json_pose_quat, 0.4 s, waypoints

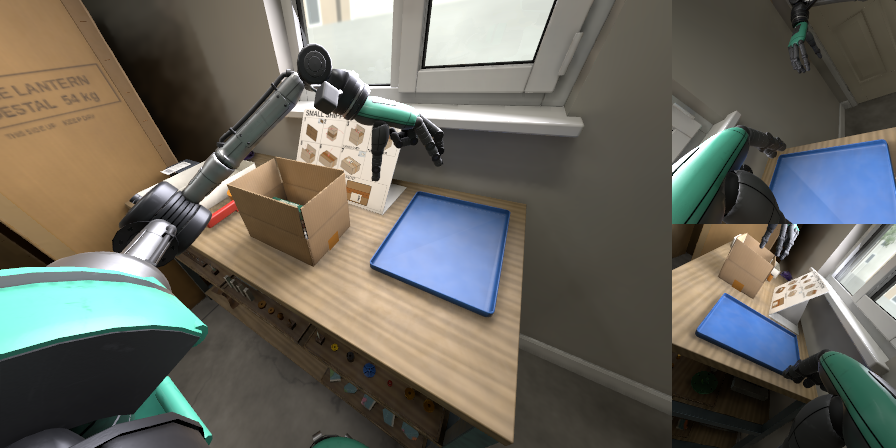R 628 -287 199, 3 22 -98, 23 95 22, 96, tips 15 -9 124, 20 100 126, 4 103 125, -13 104 122, -28 102 104. L 544 178 263, 13 -20 -97, -50 83 -23, 96, tips 15 9 124, 24 -103 125, 6 -103 126, -10 -40 66, -21 -39 60. Base. Head 34 31. Camera 160 50 463, 60 49 -64, 56 -82 -11
{"right": {"position": [0.628, -0.287, 0.199], "rotation": [0.004, 0.117, 0.987, 0.111], "gripper": 0.096, "thumb": [0.015, -0.009, 0.124], "index": [0.020, 0.100, 0.126], "middle": [0.004, 0.103, 0.125], "ring": [-0.013, 0.104, 0.122], "little": [-0.028, 0.102, 0.104]}, "left": {"position": [0.544, 0.178, 0.263], "rotation": [0.035, -0.268, 0.956, -0.112], "gripper": 0.096, "thumb": [0.015, 0.009, 0.124], "index": [0.024, -0.103, 0.125], "middle": [0.006, -0.103, 0.126], "ring": [-0.010, -0.040, 0.066], "little": [-0.021, -0.039, 0.060]}, "base": [0.000, 0.000, 0.000], "head": [0.602, 0.535]}

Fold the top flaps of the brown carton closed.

{"right": {"position": [0.627, -0.286, 0.200], "rotation": [0.008, 0.118, 0.987, 0.111], "index": [0.021, 0.103, 0.125], "ring": [-0.012, 0.103, 0.122]}, "left": {"position": [0.544, 0.180, 0.263], "rotation": [0.034, -0.268, 0.956, -0.112], "thumb": [0.015, 0.009, 0.125], "index": [0.023, -0.104, 0.125], "middle": [0.006, -0.104, 0.126]}, "base": [-0.017, 0.073, -0.017]}
